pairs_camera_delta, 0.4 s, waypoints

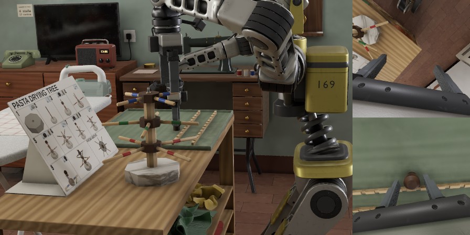R 0 13 2231, 5 97 24, 9 -24 97, 55. L -16 -83 1405, 4 97 24, 20 23 -95, 110. Base. Camera 1391, -4 -97 -24

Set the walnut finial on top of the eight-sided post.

R: position x=+0 y=+5 z=+2 rotation rx=+0.1 ry=+0.0 rz=+0.1 | L: position x=+0 y=+0 z=+0 | base forward=+0 left=+0 turn_left=+0.0
